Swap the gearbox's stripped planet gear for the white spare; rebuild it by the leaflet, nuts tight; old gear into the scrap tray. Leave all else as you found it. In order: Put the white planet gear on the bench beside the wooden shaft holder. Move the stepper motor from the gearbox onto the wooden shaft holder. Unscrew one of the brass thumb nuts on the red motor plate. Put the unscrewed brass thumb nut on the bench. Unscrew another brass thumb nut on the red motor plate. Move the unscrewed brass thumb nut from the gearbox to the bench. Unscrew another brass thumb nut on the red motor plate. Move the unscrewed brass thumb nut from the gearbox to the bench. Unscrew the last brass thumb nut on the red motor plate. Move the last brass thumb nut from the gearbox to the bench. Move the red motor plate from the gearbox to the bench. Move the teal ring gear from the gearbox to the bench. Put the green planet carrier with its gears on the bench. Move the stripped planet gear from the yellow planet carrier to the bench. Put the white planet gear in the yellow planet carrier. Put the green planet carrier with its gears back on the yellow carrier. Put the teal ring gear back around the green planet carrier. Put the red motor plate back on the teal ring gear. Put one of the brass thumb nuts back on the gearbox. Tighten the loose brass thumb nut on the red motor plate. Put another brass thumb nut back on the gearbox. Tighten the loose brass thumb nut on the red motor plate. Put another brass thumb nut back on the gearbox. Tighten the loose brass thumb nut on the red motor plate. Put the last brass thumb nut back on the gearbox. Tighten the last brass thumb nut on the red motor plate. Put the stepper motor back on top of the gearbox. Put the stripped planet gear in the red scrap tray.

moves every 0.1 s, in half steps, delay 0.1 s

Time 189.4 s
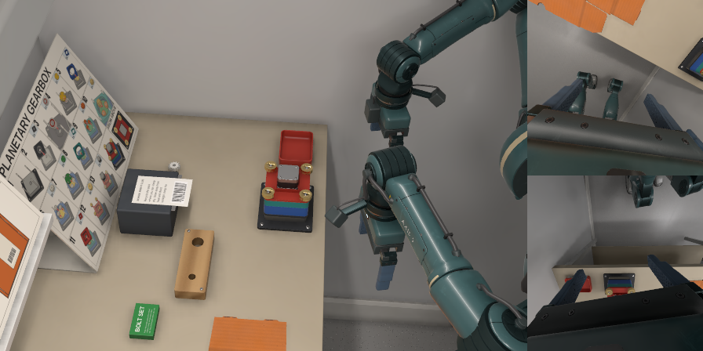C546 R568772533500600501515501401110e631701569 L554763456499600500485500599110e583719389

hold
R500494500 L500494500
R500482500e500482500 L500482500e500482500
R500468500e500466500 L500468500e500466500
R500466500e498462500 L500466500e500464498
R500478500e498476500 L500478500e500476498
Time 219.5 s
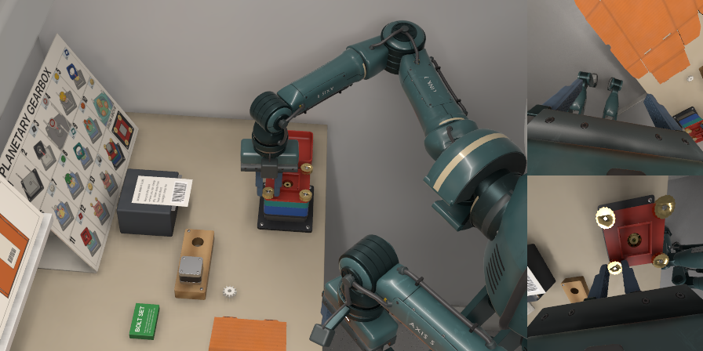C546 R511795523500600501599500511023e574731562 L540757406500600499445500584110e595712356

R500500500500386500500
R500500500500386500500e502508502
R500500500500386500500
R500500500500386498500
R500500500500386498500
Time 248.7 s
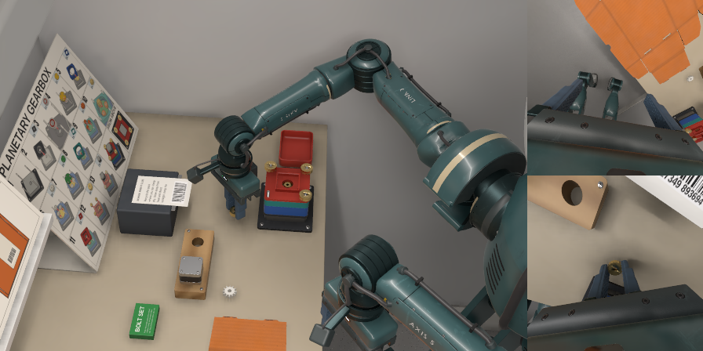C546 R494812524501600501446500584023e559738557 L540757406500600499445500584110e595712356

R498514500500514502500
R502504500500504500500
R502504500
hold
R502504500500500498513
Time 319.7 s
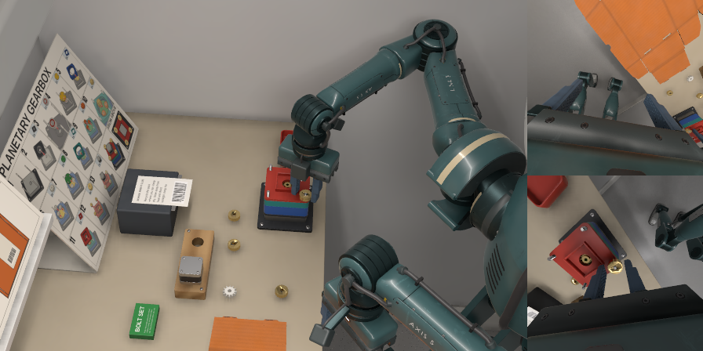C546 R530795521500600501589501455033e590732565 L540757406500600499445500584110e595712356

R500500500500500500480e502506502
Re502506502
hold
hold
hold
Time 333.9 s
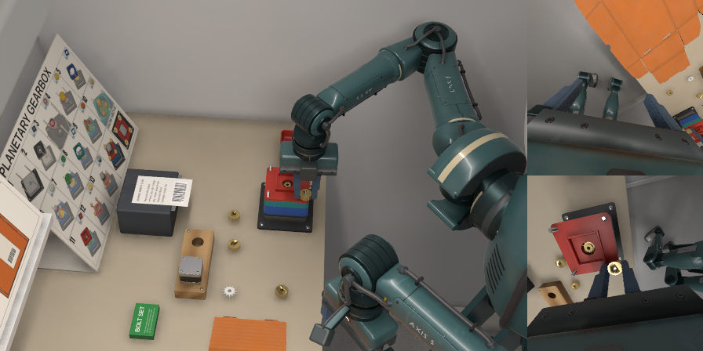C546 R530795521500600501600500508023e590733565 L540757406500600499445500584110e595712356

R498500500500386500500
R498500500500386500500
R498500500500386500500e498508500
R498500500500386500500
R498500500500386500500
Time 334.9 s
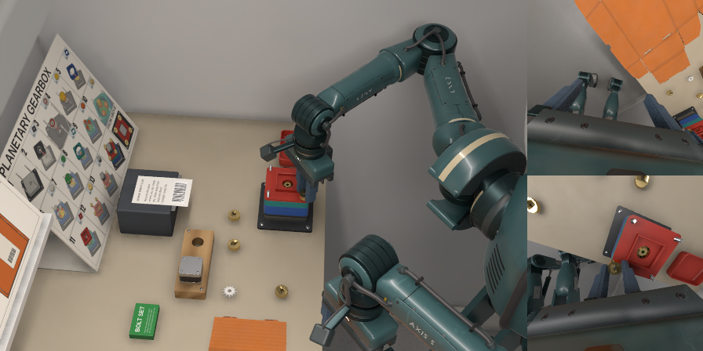C546 R530795522500600501441499581023e590734565 L540757406500600499445500584110e595712356

R498500498498386500500e500506500
R498500498498386500500
R498500498498386498500e500506502
R498500498498386498500
R498500498500386498500
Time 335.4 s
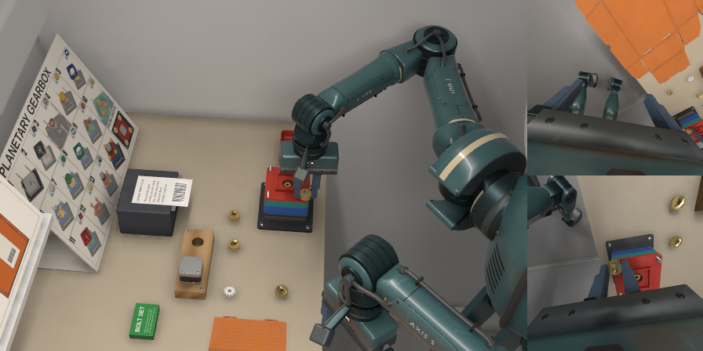C546 R530795522500600501401500489023e591736565 L540757406500600499445500584110e595712356

R498500498500386500500e498504500
R500500498500386498500
R500500498500386498500e496504500
R500500498500386498500
R500500498500386498500e496504500
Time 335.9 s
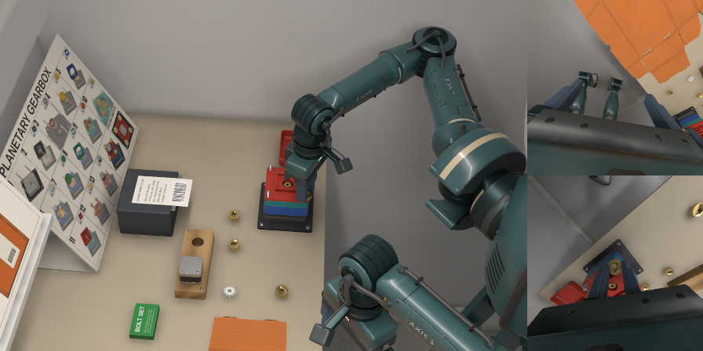C546 R530795522500600501460501408023e590736565 L540757406500600499445500584110e595712356

R500500498500386498500
R500500498500412500500
R500500498500456500500
hold
hold
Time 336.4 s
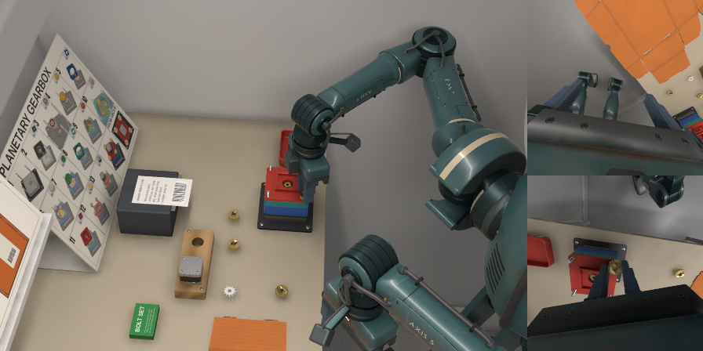C546 R530795521500600501532501405023e590736565 L540757406500600499445500584110e595712356

R500500498500502500510
hold
R500500500
hold
R500500502500508500500e500508500
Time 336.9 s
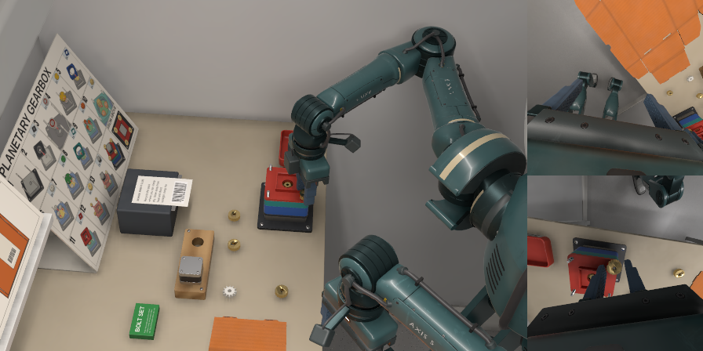C546 R530795521500600501531501405033e590736565 L540757406500600499445500584110e595712356

R500500500500548500500e502508502
R500500500500590500500
R500500500500610500500
R500500500500614500500e500496500
R500500500500616500500
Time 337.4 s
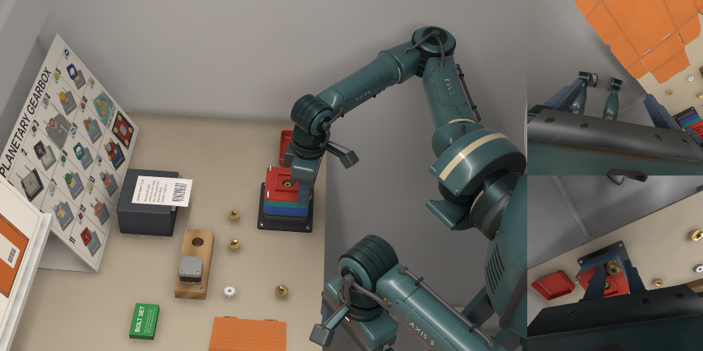C546 R530795521500600501467501406033e590736565 L540757406500600499445500584110e595712356

R500500500500616500500e502504502
R500500500500616502500
R500500500500614502500
R500500500500614500500e500498500
R500500500500614500500
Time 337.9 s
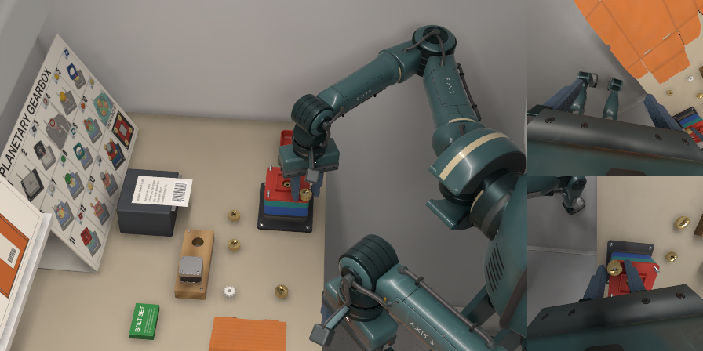C546 R530795521500600501401500484033e590735565 L540757406500600499445500584110e595712356

R500502500500616500500e500500500
R502500500500616500500
R500500500500614500500e504500502
R500500500500616502500
R500500500502616502500e500498500
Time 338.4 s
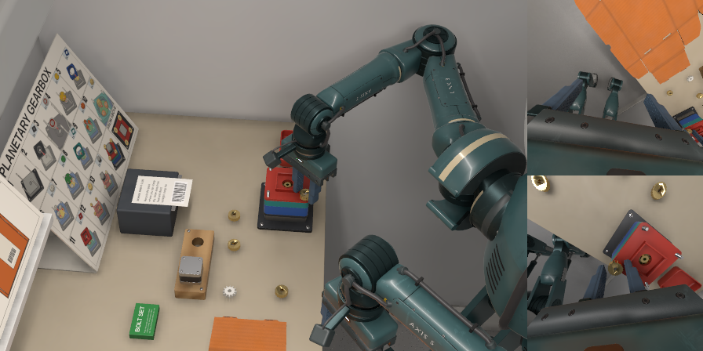C546 R530795521500600501439500579033e590735565 L540757406500600499445500584110e595712356

R500500500502616500500
R500500500500614500500e496498498
R500500500500614500500
R500500500500616500500e500498500
R500500500500616500500
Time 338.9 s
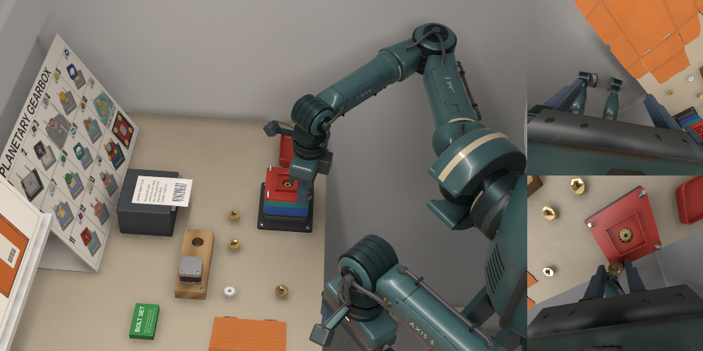C546 R530795521500600501540499591033e590734565 L540757406500600499445500584110e595712356

R500500500500614500500e500500500
R500500500500606500480
R498500500500568500500
hold
R498500498
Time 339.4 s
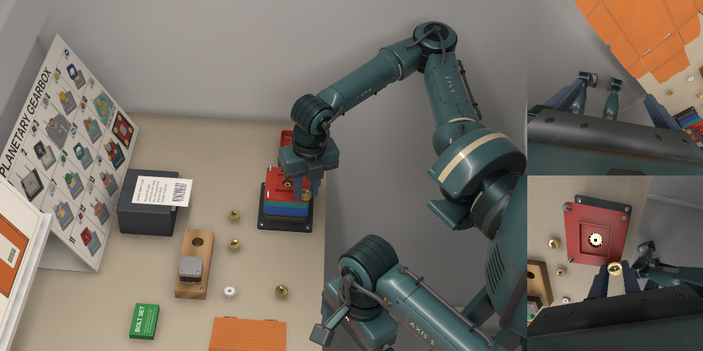C546 R530795521501600501595499531024e590733565 L540757406500600499445500584110e595712356

R498500498500492502500
R498500498500452502500e500506500
R498500498500408500500
R498500498500388500500
R498500498500382500500e500506502
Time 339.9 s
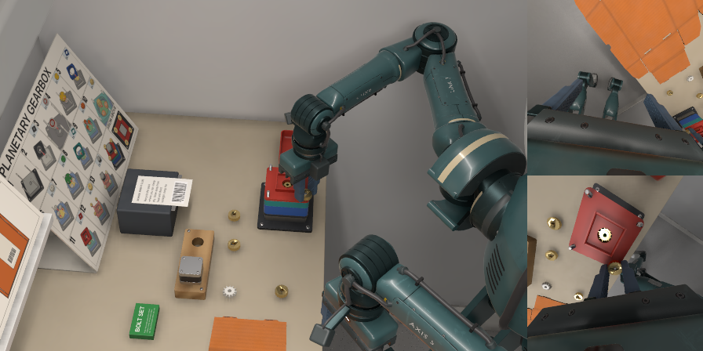C546 R530795521500600501573499568023e590734565 L540757406500600499445500584110e595712356

R498500500500382500500
R498500498498382500500
R498500498498382500500e500506500
R498500498500382500500
R498500498500384500500e500510502
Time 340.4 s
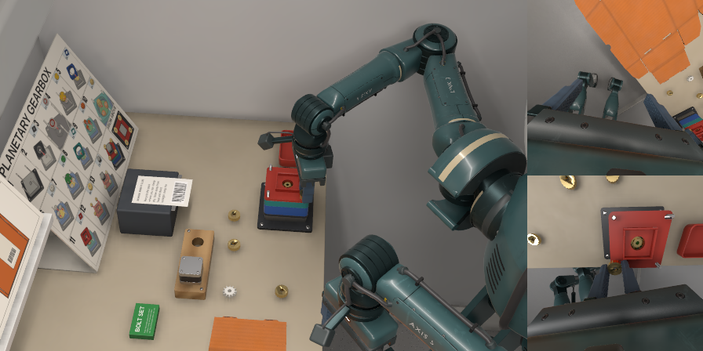C546 R530795521500600501475499597023e590734565 L540757406500600499445500584110e595712356

R498500498498382500500
R498500498498382500500
R498500498500382498500e496502500
R498500498500382498500
R498500498498382498500e498504500
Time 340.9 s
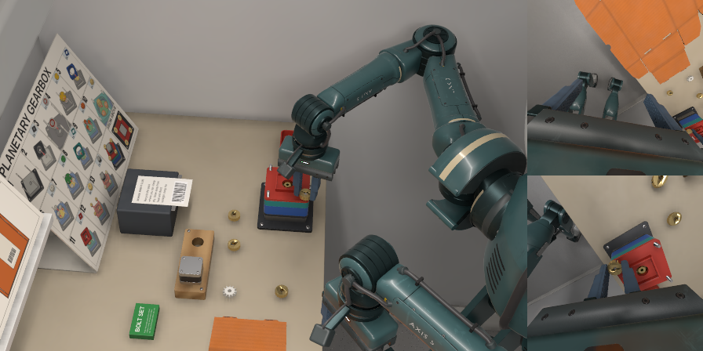C546 R530795522500600502403500524023e590735565 L540757406500600499445500584110e595712356

R498500498498382500500
R498500498498384500500e500506500
R498500498498382498500
R498500498500382498500e494506500
R498500498500382500500
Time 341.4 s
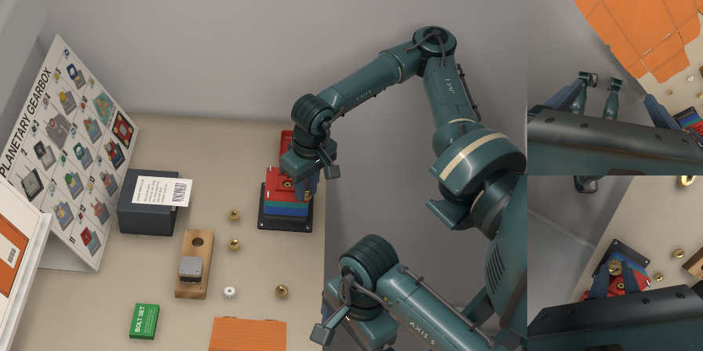C546 R530795521500600501432501426023e590736565 L540757406500600499446500584110e595712356

R498500498500384500500
R498500498500382500500e498506500
R498500498498390500500
R498500498500430500500
R498500498500474500500
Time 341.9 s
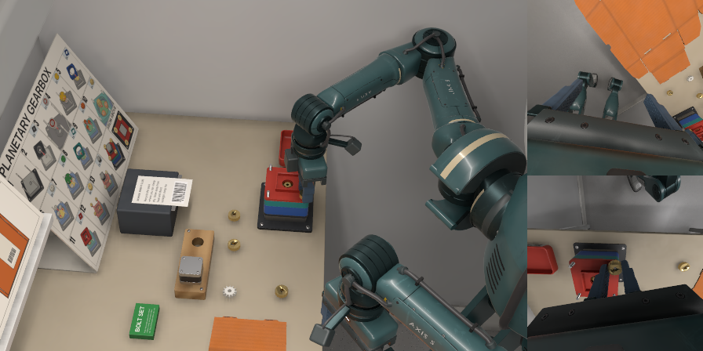C546 R530795521500600501526501403023e590737565 L540757406500600499445500584110e595712356

hold
hold
R498500498500498500510
hold
hold
hold
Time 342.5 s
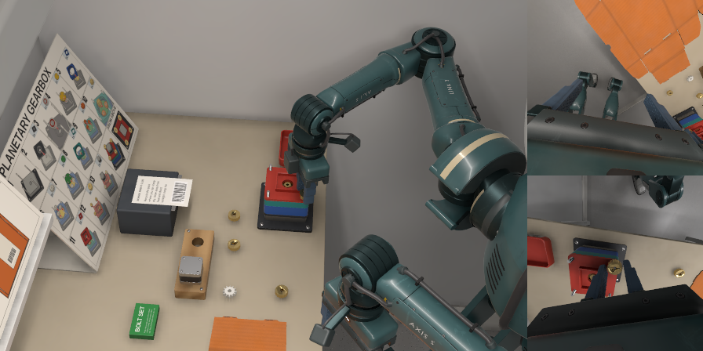C546 R530795521500600501531501405033e590737565 L540757406500600499445500584110e595712356

R502500500500508500500
R500500500500546500500
R500500500500588500500e500500500
R500500500500610500500
R500500500500612500500e502504502
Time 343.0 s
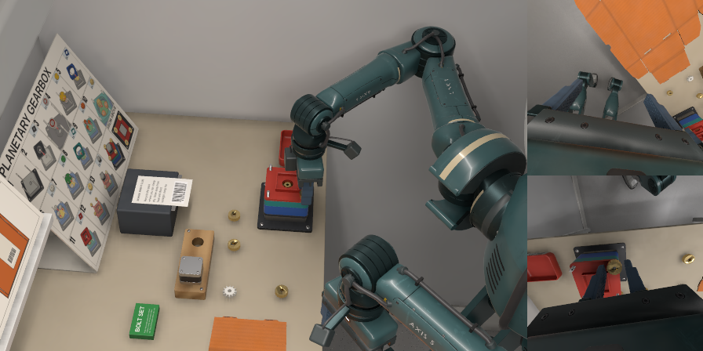C546 R530795521500600501498501400033e590736565 L540757406500600499445500584110e595712356

R500500500500614502500
R500502500500614502500
R500500502500614500500e502498500
R500500500500614500500
R500500500500614500500e500500500
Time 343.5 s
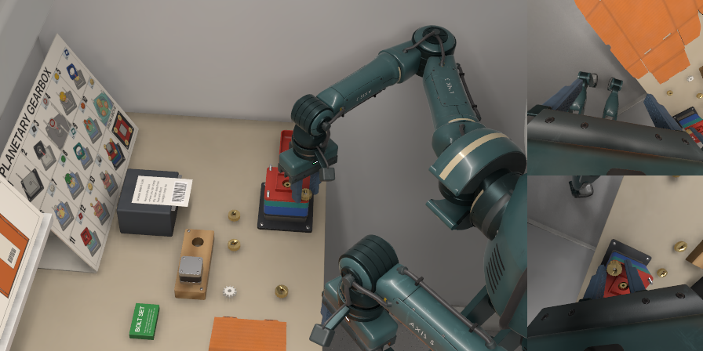C546 R530795521500600501412501452033e590736565 L540757406500600499445500584110e595712356

R500500500500614500500
R500500500500614500500e500498500
R500500500500614500500
R500500500500614502500e500500498
R500500500502614502500
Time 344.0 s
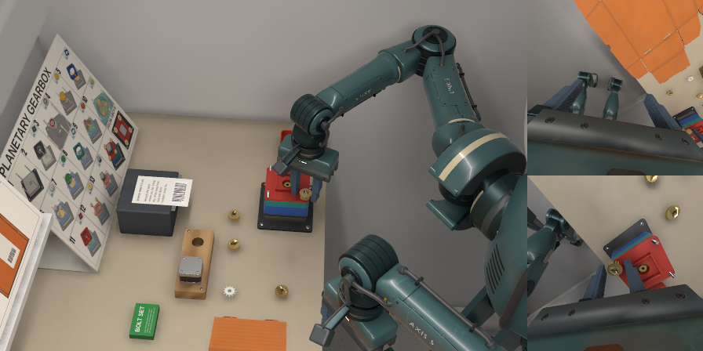C546 R530795521501600501415500553033e590735565 L540757406500600499445500584110e595712356

R500500500502614500500e498498500
R500500500500612500500
R500500500500612500500e502502502
R502500500500614500500
R500500500500614500500
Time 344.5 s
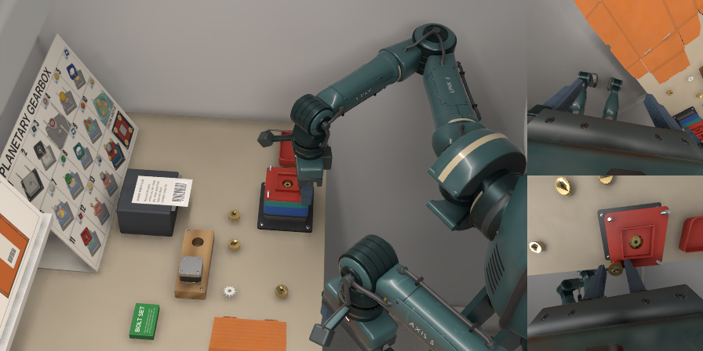C546 R530795521500600501504499600033e590735565 L540757406500600499446500584110e595712356

R500500500500614500500e498496498
R500500500500614500500
R500500500502614500500e498500500
R500500500502614500500
R500500498500614502500e502498500
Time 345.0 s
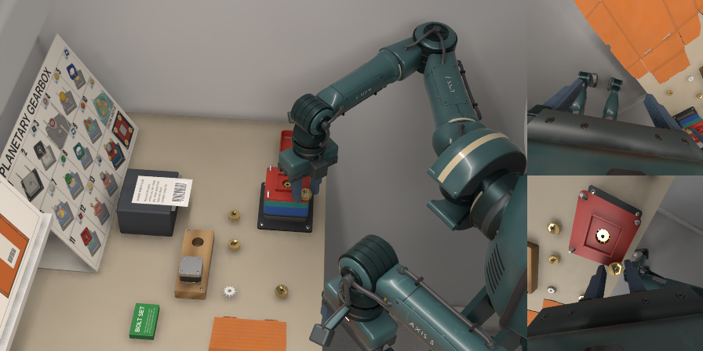C546 R530795521500600501589499545033e590734565 L540757406500600499445500584110e595712356

R500500500500614502500
R500500500500606500480e500498500
R500500500500566500500
R498500500500524500500
hold
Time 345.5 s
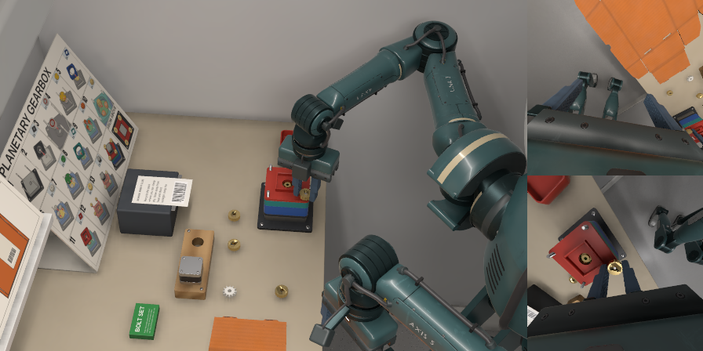C546 R530795521500600501590501456024e590733565 L540757406500600499445500584110e595712356

R500500500500492500500
R500500500500450500500
R500500500500406500500e500504500
R500500500500384500500
R498500500500382500500e498508500
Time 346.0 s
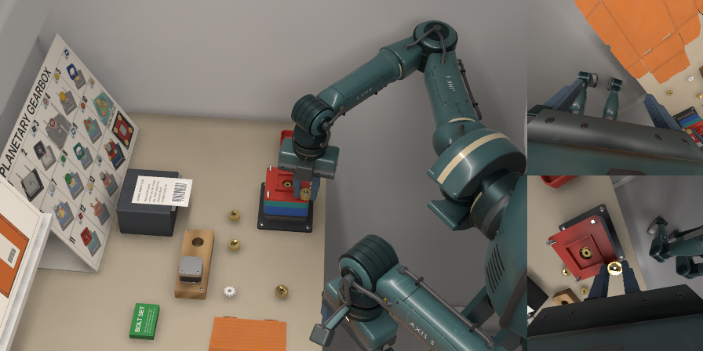C546 R530795521500600501599500488023e590733565 L540757406500600499445500584110e595712356

R498500500500380500500
R498498500500380500500
R498498500500380498500e498508502
R498498500500380500500
R496498500500380500500
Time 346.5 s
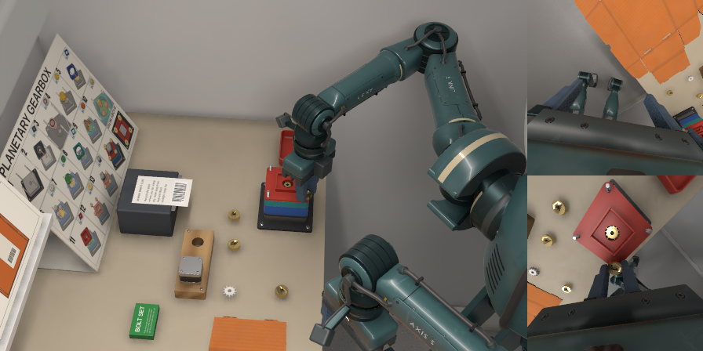C546 R530795521500600501555499584023e590734565 L540757406500600499446500584110e595712356

R496498500500382500500e498504500
R496498500500382500500
R496496498498380500500e498506500
R496496498498380500500
R496496498498380500500e498504500
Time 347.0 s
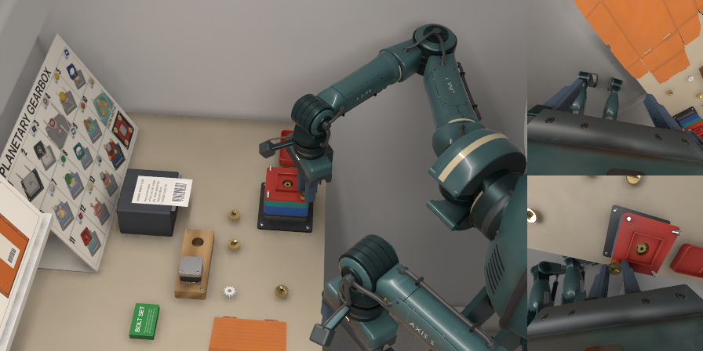C546 R530795522501600501450499587023e590735565 L540757406500600499445500584110e595712356

R496496498498380500500
R496496496498380500500e500508502
R498496496498382500500
R498496496498380500500e500504500
R498494496498380498500
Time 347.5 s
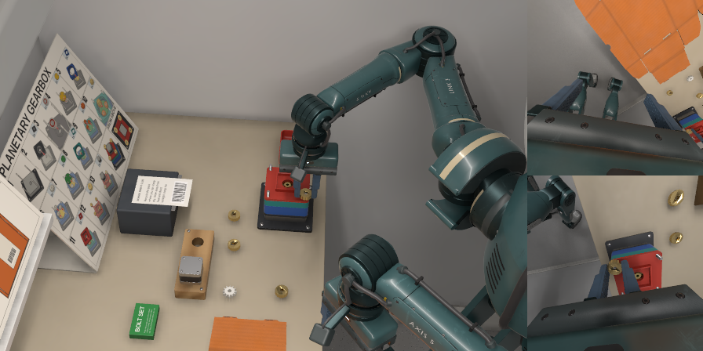C546 R530795522500600502400500494023e590736565 L540757406500600499446500584110e595712356

R498494496498380498500e496508500
R500496496498382498500
R500500498498390500500
R500500498500430500500
R500498498500474500500
